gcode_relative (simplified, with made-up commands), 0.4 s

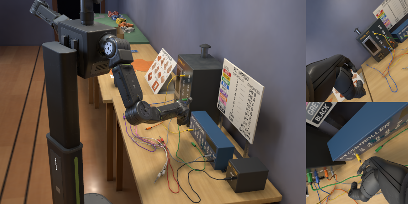R 455 -299 147, 46 84 -28, 34 -46 -82, 12, tips 15 22 90, 14 58 91, 6 36 62, -8 34 55, -18 33 50. L 401 299 353, 29 -17 -94, -82 47 -34, 13, tips 14 -22 90, 14 -58 92, 5 -37 62, -8 -34 55, -18 -33 50. Base. Camera -832 -1374 994, 64 65 -42, 73 -68 5

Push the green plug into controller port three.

T1 G91 G1 X-24.6 Y-38.6 Z-2.4 A-19.3 B-1.0 C14.2 S12.6
T2 G91 G1 X0.2 Y-0.4 Z-0.1 A0.0 B0.0 C0.0 S13.4
